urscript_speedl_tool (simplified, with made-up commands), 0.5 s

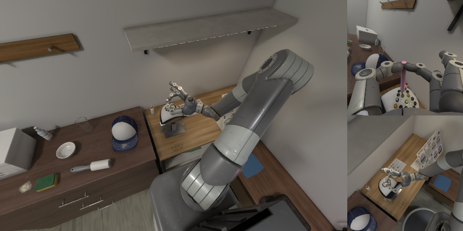R -34 593 562, -95 -1 32, 31 -30 90, 3, tips 0 -17 158, 30 94 176, 0 10 161, -30 95 177. Camera 1709, 0 80 60, 100 0 0

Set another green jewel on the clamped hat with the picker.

speedl(in_tool([0.010, 0.001, 0.000, 0.00, 0.00, 0.00]), a=5)
rq_move(255)
set_thumb([0.000, 0.000, 0.000])
set_index([0.000, 0.000, 0.000])
set_middle([0.000, 0.000, 0.000])
set_ring([0.000, 0.000, 0.000])
